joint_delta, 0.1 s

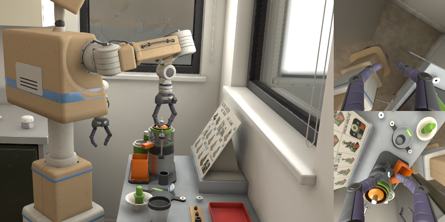R joints 103 21 -114 96 -70 9 2, 403 -196 1041, 0 0 -100, -95 31 0, 30, tips 0 -24 146, 0 22 146. L joints 73 21 -120 73 -51 -6 -53, 385 239 832, 0 0 -100, 95 -30 0, 35, tips 0 26 146, 0 -26 146. Torso joints 647. Base. Camera -775 -1276 1525, 72 65 -26, 68 -73 4

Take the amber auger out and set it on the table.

R509412506364481560573499t500500500i500501500 L502502501505498499502501t500500500i500500500 T498 B500500500
